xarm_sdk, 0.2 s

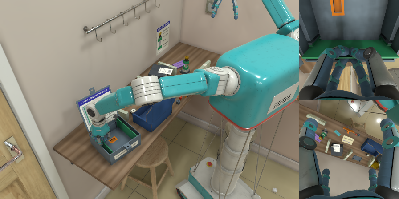R 290 -11 535, 0 0 -100, 0 100 0, 126, tips 0 -73 123, 72 0 123, 0 72 123, -72 0 123. L 276 705 84, 1 4 -100, -62 -79 -3, 2, tips 0 7 122, 8 0 123, 0 -8 122, -7 0 123. Base. Camera -472 944 1011, 62 -42 -66, -57 -82 0
right.set_servo_cartesian([289.6, -10.6, 534.5, 180.0, -0.1, -179.9])
right.set_gripper_position(850)
right.move_thumb(0.0, -72.5, 123.2)
right.move_index(72.4, 0.0, 123.3)
right.move_middle(0.0, 72.4, 123.3)
right.move_ring(-72.4, 0.0, 123.3)
left.set_servo_cartesian([275.6, 704.9, 83.6, -178.1, 0.9, -38.0])
left.set_gripper_position(11)
left.move_thumb(0.0, 7.2, 121.8)
left.move_index(7.9, 0.0, 122.7)
left.move_middle(0.0, -7.8, 122.3)
left.move_ring(-7.4, 0.0, 122.8)
base.move(0.0, 0.0, 0.0)

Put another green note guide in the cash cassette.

right.set_servo_cartesian([289.4, -10.4, 534.6, 180.0, -0.1, -179.9])
left.set_servo_cartesian([275.4, 705.6, 85.4, -178.0, 0.9, -37.9])
left.set_gripper_position(0)
left.move_thumb(0.0, 6.2, 121.8)
left.move_index(6.9, 0.0, 122.7)
left.move_middle(0.0, -6.8, 122.3)
left.move_ring(-6.4, 0.0, 122.8)
